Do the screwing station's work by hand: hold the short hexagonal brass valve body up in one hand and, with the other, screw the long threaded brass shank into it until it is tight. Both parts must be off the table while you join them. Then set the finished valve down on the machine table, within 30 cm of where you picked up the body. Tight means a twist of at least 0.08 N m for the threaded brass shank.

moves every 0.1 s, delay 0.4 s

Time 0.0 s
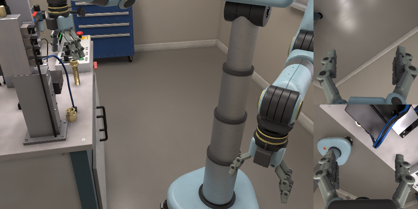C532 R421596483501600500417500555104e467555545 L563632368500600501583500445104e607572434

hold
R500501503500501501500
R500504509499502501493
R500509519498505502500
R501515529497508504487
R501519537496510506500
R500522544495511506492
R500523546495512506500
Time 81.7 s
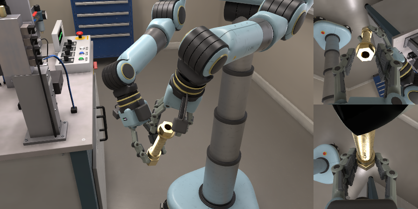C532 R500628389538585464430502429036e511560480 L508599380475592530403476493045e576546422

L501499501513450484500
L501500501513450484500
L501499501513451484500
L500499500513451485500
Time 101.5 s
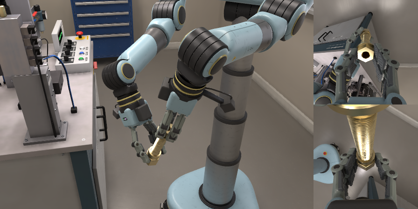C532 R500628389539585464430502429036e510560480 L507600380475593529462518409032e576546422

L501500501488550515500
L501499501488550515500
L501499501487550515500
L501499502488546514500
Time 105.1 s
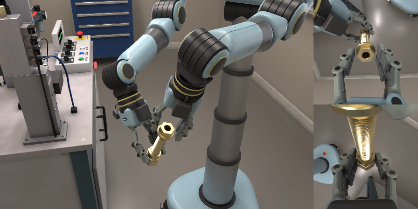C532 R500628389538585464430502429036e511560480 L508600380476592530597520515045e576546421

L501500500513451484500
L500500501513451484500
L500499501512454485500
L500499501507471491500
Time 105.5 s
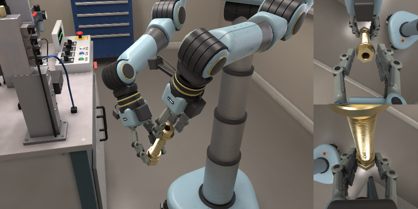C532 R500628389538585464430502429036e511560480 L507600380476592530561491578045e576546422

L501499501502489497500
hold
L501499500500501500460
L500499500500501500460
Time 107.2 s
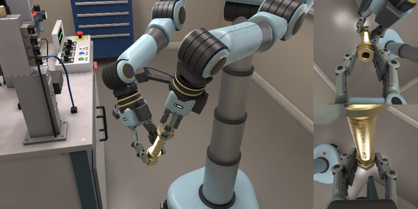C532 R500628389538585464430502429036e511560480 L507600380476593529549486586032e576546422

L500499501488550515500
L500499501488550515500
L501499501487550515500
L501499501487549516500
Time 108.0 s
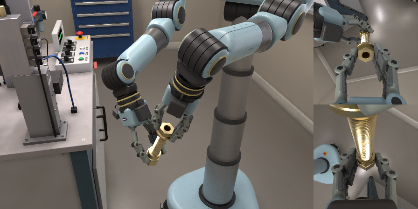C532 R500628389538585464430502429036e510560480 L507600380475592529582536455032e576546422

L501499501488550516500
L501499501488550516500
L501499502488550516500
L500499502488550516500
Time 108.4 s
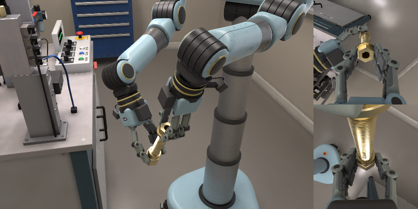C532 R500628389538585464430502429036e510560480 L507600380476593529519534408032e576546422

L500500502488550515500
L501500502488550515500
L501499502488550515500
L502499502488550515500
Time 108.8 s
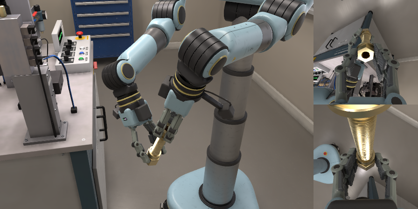C532 R500628389539585464430502429036e510560480 L507600380475593529445511417032e576546422

L501499501488550515500
L501500501488550515500
L501500501488547514500
L501499501492529509500
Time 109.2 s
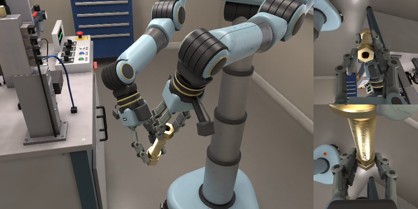C532 R500628389539585464430502429036e510560480 L507600380475592529404481477032e576546422

L501499502498511503500
hold
hold
L501499501500500500513
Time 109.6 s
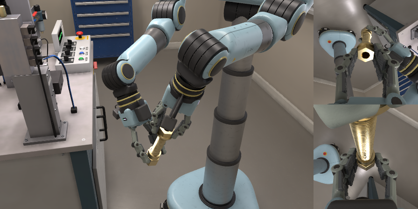C532 R500628389539585464430502429036e510560480 L507600380475592529415465540032e576546422

hold
hold
hold
L500500500501496499500
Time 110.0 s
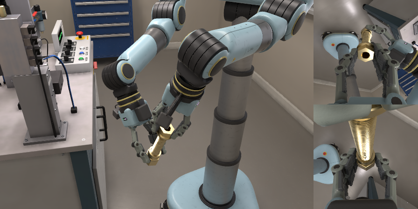C532 R500628389539585464430501429036e511560480 L507600380475592529416464542032e576546422

L500500500506479493500
L501499501511461487500
L501498501512452485500
L500499501512451484500
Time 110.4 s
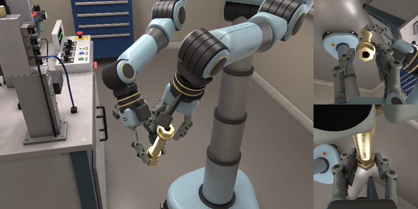C532 R500628389538585464430502429036e511560480 L507600381475592529415465540045e576546422

L500500501513451484500
L500499500513450484500
L501499500513450485500
L501499501513450485500
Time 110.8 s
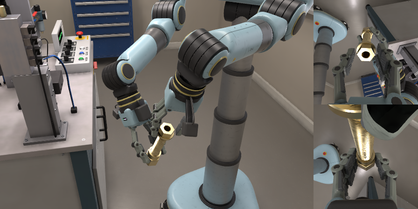C532 R500628389538585464430502429036e511560480 L507600381476592529405483474045e576546422

L501500501513450484500
L500499501513451484500
L500499501513451484500
L500499501513451484500
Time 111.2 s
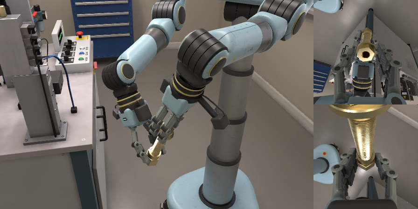C532 R500628389538585464430502429036e511560480 L507600380475592530448513415045e576546422

L501499501513450484500
L501499501513450485500
L501499501513451485500
L500499500513451484500
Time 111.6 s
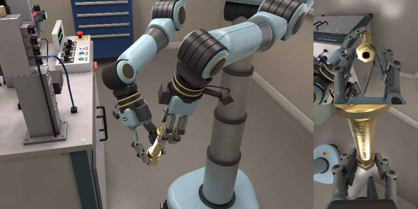C532 R500628389538585464430502429036e511560480 L507600381476592530523535409045e576546422

L500499500513450484500
L500500501513450484500
L501500501513451485500
L501499501513451485500
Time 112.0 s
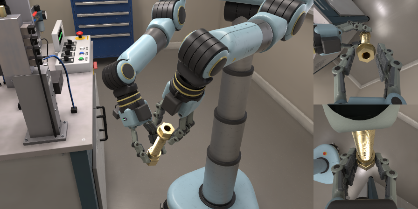C532 R500628389538585464430502429036e511560480 L507600381476592530584535459045e576546422

L501499501513450484500
L500499501513450484500
L500499501513451484500
L500499501513451484500
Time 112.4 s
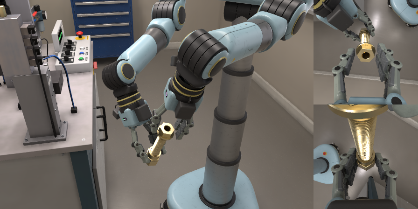C532 R500628389538585464430502429036e511560480 L507600381475592530593514533045e576546422

L501499500513450484500
L501499500511454485500
L501500501507471491500
hold
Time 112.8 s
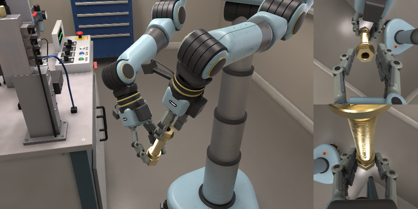C532 R500628389538585464430502429036e511560480 L507600381476592530545483588045e576545421

hold
L500499500500500500460
L500499500500500500460
L501499500500500500460
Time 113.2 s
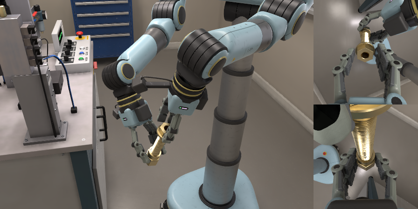C532 R500628389538585464430502429036e511560480 L507600381476592530500469595045e576546422

L501499501500500500464
hold
hold
hold
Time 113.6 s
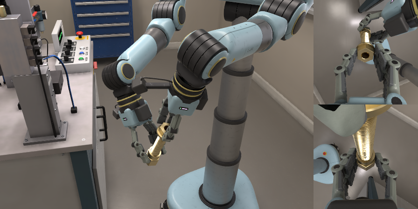C532 R500628389538585464430502429036e511560480 L507600380476592530500469595032e576546421

hold
L501499501494521507500
L501499501489542513500
L501499501487549515500
L500499501488549516500
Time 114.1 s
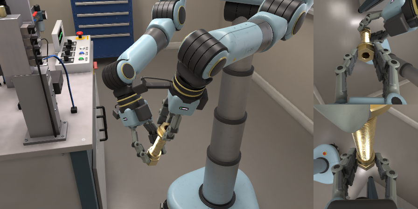C532 R500628389538585464430501429036e511560480 L507600380476592530500469595032e576546422

L500499501488550516500
L501499501488550515500
L501499501488550515500
L501499502488550515500
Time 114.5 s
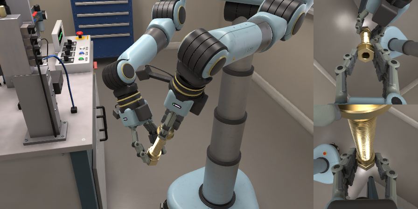C532 R500628389538585464430502429036e511560480 L507600380476593529557490582032e576546422

L501499502488550515500
L501499501488550515500
L501499501487550516500
L501499501487550516500
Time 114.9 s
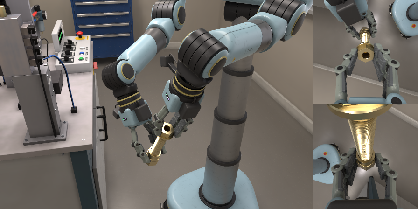C532 R500628389539585464430502429036e510560479 L507600380475592529596519521032e576546422

L501499501487550515500
L500499501488550515500
L500499501488550516500
L501499501488550516500
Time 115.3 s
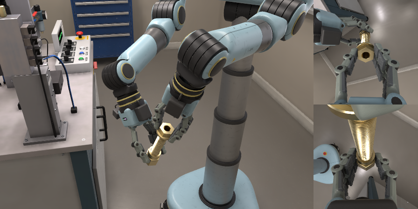C532 R500628389538585464430502429036e511560480 L507600380475592529576537447032e576546422

L501499502488550516500
L501499502488550516500
L500499502488550516500
L501499502488550515500
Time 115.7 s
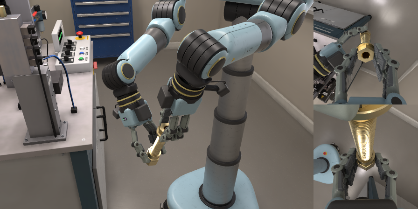C532 R500628389538585464430502429036e510560479 L507600380476593529510532406032e576546422

L501499502488550515500
L501499502488550515500
L501499502488550515500
L501499501488550515500
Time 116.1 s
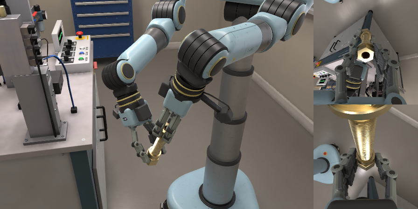C532 R500628389539585464430502429036e510560480 L507600380475593529437507423032e576546422

L501500501488550515500
L501499501488547514500
L501499501493529509500
L501499502498511503500
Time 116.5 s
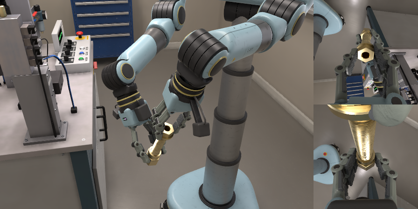C532 R500628389539585464430502429036e510560480 L507600381475592529403478487032e576546422

hold
hold
L501499501501500500513
hold
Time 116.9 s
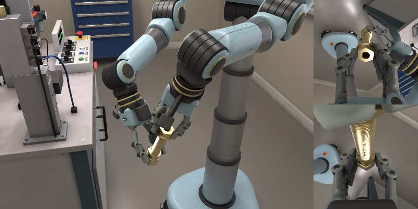C532 R500628389539585464430502429036e511560480 L507600380475592529416465541032e576546422

hold
hold
L500499501501496499500
L500499501505479493500
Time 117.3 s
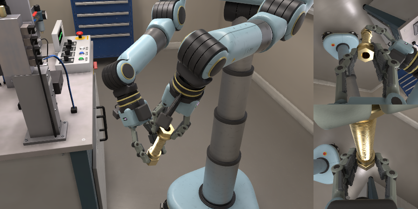C532 R500628389538585464430502429036e510560480 L507600381475592530416464542038e576546422

L500499501510461487500
L501499500512452485500
L501499500513451484500
L501500501513451484500
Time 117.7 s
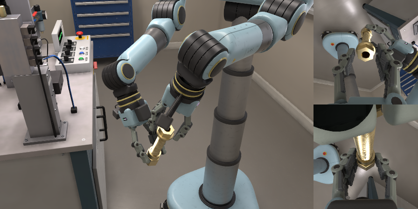C532 R500628389538585464430502429036e511560480 L507600381475592530413465536045e576546422

L500499501513450484500
L500499501513450484500
L500499501513451485500
L501500501513451485500
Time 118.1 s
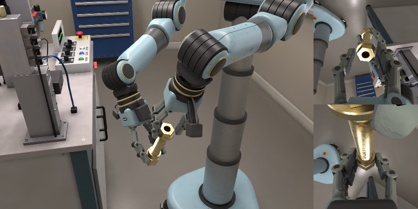C532 R500628389538585464430502429036e511560480 L507600381476592530407487465045e576546422

L501500501513450484500
L501499501513450484500
L500499501513451484500
L500499501513451484500
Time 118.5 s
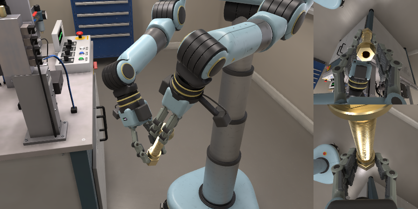C532 R500628389538585464430502429036e511560480 L507600381475592530456517412045e576546422

L500499500513450484500
L501499500513450484500
L501499501513451484500
L501499501513451485500
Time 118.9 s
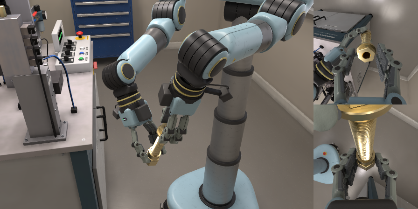C532 R500628389538585464430502429036e511560480 L507600381476592530532537413045e576546422

L500499501513450485500
L500500501513450484500
L500499501513451484500
L501499500513451484500
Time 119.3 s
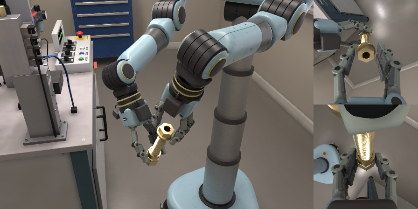C532 R500628389538585464430502429036e511560480 L507600381476592530588534468045e576546422

L501499500513450484500
L501499501513450484500
L500499501512451485500
L500500501512451485500
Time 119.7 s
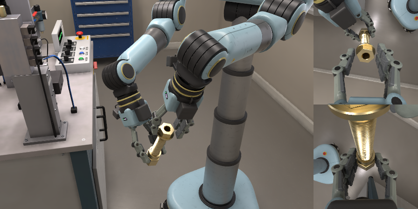C532 R500628389538585464430502429036e511560480 L507600381476592530590510542045e576546421

L500500501512454485500
L501499501508471490500
hold
L501499500500498500500
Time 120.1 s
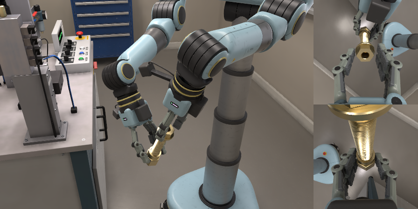C532 R500628389538585464430502429036e511560480 L507600381475592530536481591045e576546422

L501500500500500500460
L500500501500500500460
L500499501500500501460
L500499501500500500462
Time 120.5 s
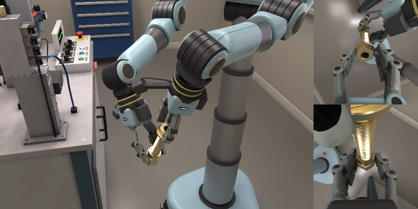C532 R500628389538585464430502429036e511560480 L507600381476592530500469595045e576546422

L501499501
hold
hold
hold
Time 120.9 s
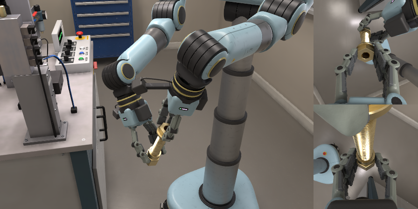C532 R500628389538585464430501429036e511560480 L507600381475592530500469595032e576546422

L501499501494521507500
L501499501489542513500
L500499501487549515500
L500499501488550516500
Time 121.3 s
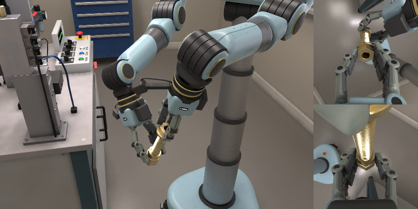C532 R500628389539585464430502429036e511560480 L507600381476592530500469595032e576546422

L501499501488550516500
L501499501488550516500
L501499501488550515500
L501499502488550515500
